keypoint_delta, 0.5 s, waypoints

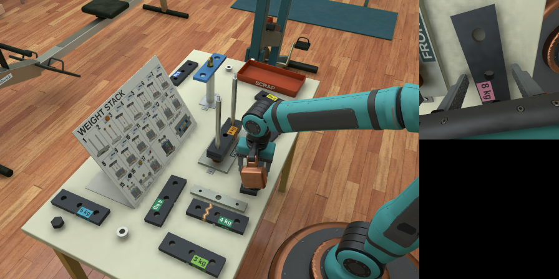R 140 895 754, 0 100 0, 96 0 -27, 74. Base. Camera 914, 0 71 71, 100 0 0

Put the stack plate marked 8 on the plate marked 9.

R500500499525501494475501510 B500500500
